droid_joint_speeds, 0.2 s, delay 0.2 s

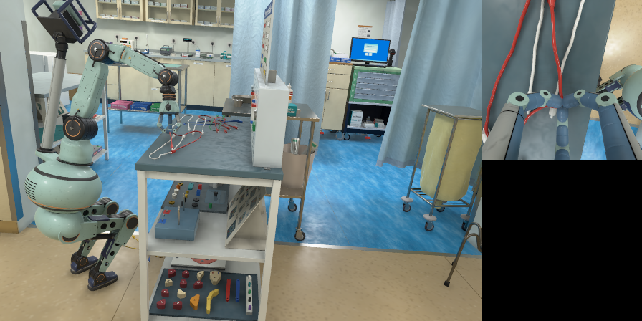R joints 63 1 103 0 62 -170, 207 -403 884, -13 -21 -97, -32 93 -16, 1, tips 0 -7 132, 7 5 131, -7 6 132. Torso joints 11. Base. Camera -811 -1680 1336, 73 60 -33, 66 -75 7

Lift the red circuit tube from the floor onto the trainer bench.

[0.03, 0.01, -0.02, 0.01, 0.01, -0.03, 1.00, 0.000, 0.000, 0.000, 0.000, 0.000, 0.000, 0.000, 0.000, 0.000, 0.000, 0.000, 0.000, 0.00]
